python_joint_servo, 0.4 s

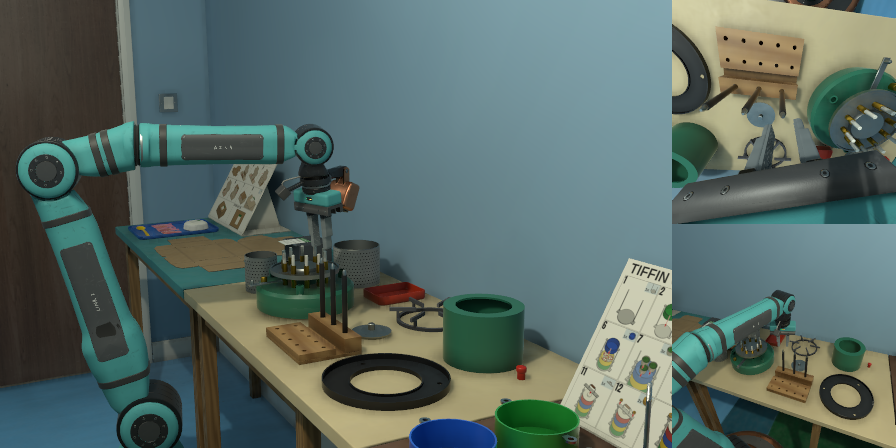R joints 33 -21 113 3 83 -33, 404 -207 216, 10 0 -99, 0 100 0, 28. Camera -799 -1504 614, 68 71 -20, 72 -70 -2
arm.servo_j([0.576, -0.363, 1.966, 0.061, 1.454, -0.583])
arm.gripper.move(0.028)

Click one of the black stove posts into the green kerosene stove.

arm.servo_j([0.576, -0.363, 1.980, 0.060, 1.440, -0.585])
